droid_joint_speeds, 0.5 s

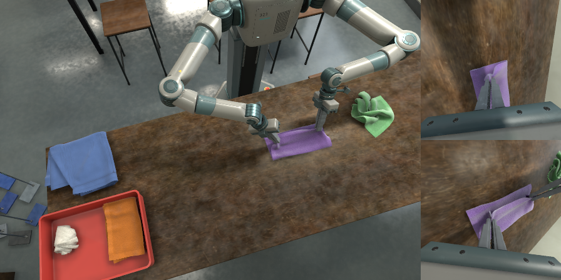R joints 85 48 -97 113 -98 49 -87, 607 -122 46, 23 49 -84, 38 75 54, 4. L joints 84 36 -95 123 -127 77 0, 604 92 47, 46 -14 -88, 88 0 47, 5. Torso joints 733. Base. Camera 1034 -522 1238, -40 8 -91, 27 96 -4

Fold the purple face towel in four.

[-0.03, 0.03, -0.02, 0.09, -0.10, -0.01, 0.09, 0.98, -0.02, 0.01, -0.05, 0.07, -0.06, 0.01, 0.08, 1.00, 0.005, 0.000, 0.000, 0.000]
